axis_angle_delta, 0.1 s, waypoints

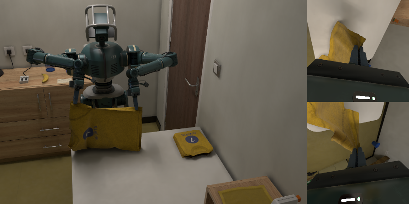R 525 -209 1173, 50 -23 -84, 87 20 46, 3. L 512 139 1083, 49 1 -87, 87 0 49, 3. Base. Camera 2067 -181 2077, -83 23 -51, 24 97 3

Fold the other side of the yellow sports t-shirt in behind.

right position: 2.4 0.3 -2.3; rotation: -0.69 -0.49 -0.54 3.1; gripper: 0.0
left position: 2.5 0.2 -2.3; rotation: 0.76 -0.61 0.23 0.6; gripper: 0.0
base: 0.1 0.0 0.0
